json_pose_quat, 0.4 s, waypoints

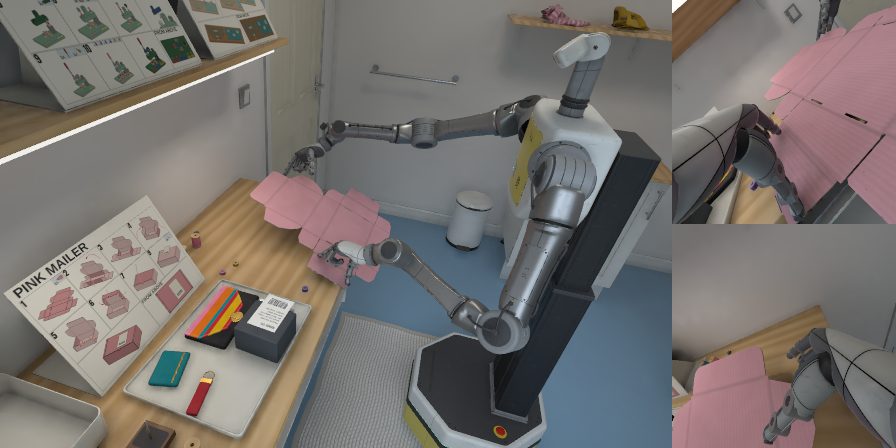R 876 -150 138, 0 87 -50, 92 -19 -34, 74, tips 9 -10 133, 16 112 134, 7 47 81, -11 44 71. L 605 234 31, 43 1 -90, -87 26 -41, 74, tips 9 10 132, 16 -112 134, 7 -47 81, -11 -44 71. Base. Camera 378 1204 851, 20 -81 -55, -96 -28 7
{"right": {"position": [0.876, -0.150, 0.138], "rotation": [0.419, -0.722, -0.477, -0.276], "gripper": 0.074, "thumb": [0.009, -0.010, 0.133], "index": [0.016, 0.112, 0.134], "middle": [0.007, 0.047, 0.081], "ring": [-0.011, 0.044, 0.071]}, "left": {"position": [0.605, 0.234, 0.031], "rotation": [0.176, -0.593, 0.774, -0.132], "gripper": 0.074, "thumb": [0.009, 0.010, 0.132], "index": [0.016, -0.112, 0.134], "middle": [0.007, -0.047, 0.081], "ring": [-0.011, -0.044, 0.071]}, "base": [0.000, 0.000, 0.000]}

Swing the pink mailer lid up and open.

{"right": {"position": [0.875, -0.084, 0.138], "rotation": [0.419, -0.722, -0.478, -0.276]}, "left": {"position": [0.607, 0.235, 0.026], "rotation": [0.165, -0.595, 0.777, -0.123], "gripper": 0.079, "thumb": [0.008, 0.015, 0.131], "middle": [0.006, -0.047, 0.080]}}
